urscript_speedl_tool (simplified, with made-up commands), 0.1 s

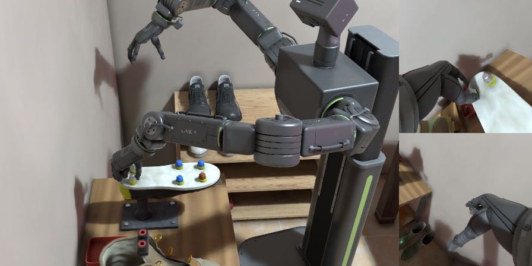R -164 655 1294, 0 100 0, -96 0 -28, 81, tips 13 -10 103, 18 89 104, 3 90 105, -11 90 102, -24 88 86. L -188 787 876, 0 100 0, 100 0 0, 21, tips 20 -15 105, 13 -59 105, 5 -36 62, -9 -33 56, -18 -33 50. Base. Camera 963, 0 59 81, 100 0 0

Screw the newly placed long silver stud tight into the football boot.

right: speedl(in_tool([0.009, 0.003, -0.001, 0.00, 0.00, 0.00]), a=5)
right: rq_move(0)
right: set_thumb([0.000, 0.000, 0.000])
right: set_index([0.000, 0.000, 0.000])
right: set_middle([0.000, 0.000, 0.000])
right: set_ring([0.000, 0.000, 0.000])
right: set_little([0.000, 0.000, 0.000])
left: speedl(in_tool([0.041, 0.041, 0.001, 0.00, 0.00, 0.00]), a=5)
left: rq_move(205)
left: set_thumb([0.000, 0.000, 0.000])
left: set_index([0.000, 0.000, 0.000])
left: set_middle([0.000, 0.000, 0.000])
left: set_ring([0.000, 0.000, 0.000])
left: set_little([0.000, 0.000, 0.000])
set_base([0.000, 0.000, 0.00])
